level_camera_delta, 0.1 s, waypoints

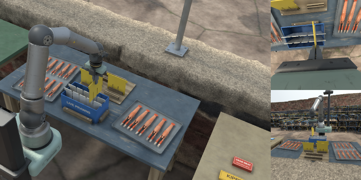R -108 1128 1294, 0 100 0, 89 0 -46, 2. Base. Camera 1401, 7 67 74, 99 -11 0

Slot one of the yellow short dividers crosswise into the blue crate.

R500520500500499500498 B500500500
